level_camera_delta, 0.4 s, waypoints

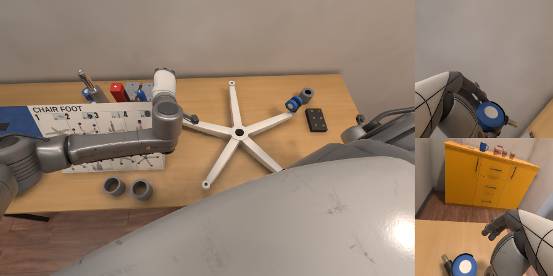R 576 716 306, 12 94 31, 91 1 -40, 93, tips 10 -4 133, 26 106 135, 7 106 135, -11 44 71. L -150 527 480, -36 76 54, -8 55 -83, 38, tips 14 -20 134, 27 -82 136, 7 -67 133, -11 -46 60. Base. Camera 814, 0 88 47, 100 0 0

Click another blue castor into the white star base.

R503506499499500499501t500500500i500500500m500500500r500500500 L526610486508512518485t495479495i497519496m500496502r500500500
